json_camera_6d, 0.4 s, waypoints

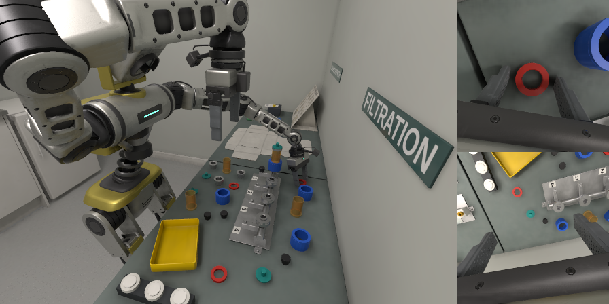R -4 -61 479, -1 89 46, 32 -44 84, 110. L 340 132 1000, 22 95 22, -74 31 -60, 63. Base. Camera 594, 1 -89 -46
{"right": {"position": [-0.004, -0.061, 0.479], "rotation": [-0.949, -0.156, 0.274, 0.315, -0.438, 0.842], "gripper": 0.110}, "left": {"position": [0.340, 0.132, 1.000], "rotation": [0.641, 0.026, -0.767, -0.736, 0.307, -0.604], "gripper": 0.063}, "base": [0.000, 0.000, 0.000]}

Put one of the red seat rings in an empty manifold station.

{"right": {"position": [-0.004, -0.061, 0.479], "rotation": [-0.949, -0.156, 0.274, 0.315, -0.438, 0.842], "gripper": 0.110}, "left": {"position": [0.340, 0.128, 0.997], "rotation": [0.641, 0.026, -0.767, -0.735, 0.307, -0.604], "gripper": 0.038}, "base": [0.000, 0.000, 0.000]}
